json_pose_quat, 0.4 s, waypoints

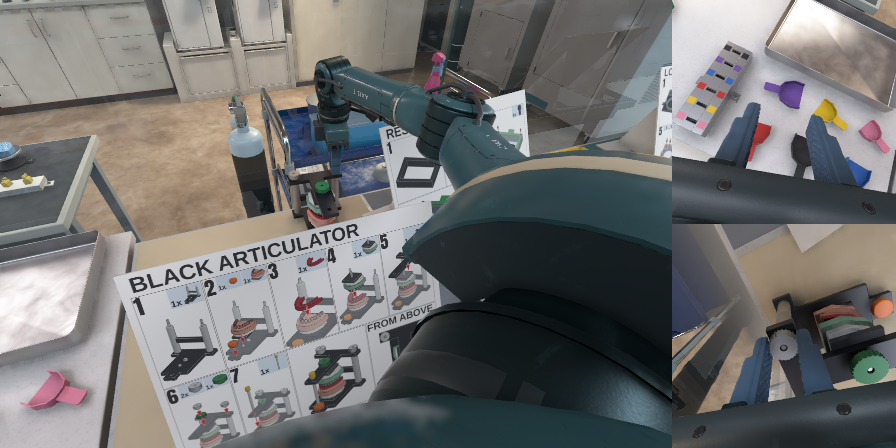R 521 -557 987, 0 -1 -100, -77 64 0, 24. L 541 388 1140, 68 -19 -71, -26 -97 0, 43. Base. Head -49 43. Camera 84 -62 1419, 48 -55 -69, -75 -66 0
{"right": {"position": [0.521, -0.557, 0.987], "rotation": [0.003, 0.425, -0.905, 0.002], "gripper": 0.024}, "left": {"position": [0.541, 0.388, 1.140], "rotation": [0.052, 0.917, -0.120, 0.376], "gripper": 0.043}, "base": [0.000, 0.000, 0.000], "head": [-0.852, 0.756]}

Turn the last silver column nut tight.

{"right": {"position": [0.521, -0.556, 0.988], "rotation": [0.003, 0.424, -0.905, 0.002], "gripper": 0.039}, "left": {"position": [0.541, 0.388, 1.139]}, "head": [-0.850, 0.756]}
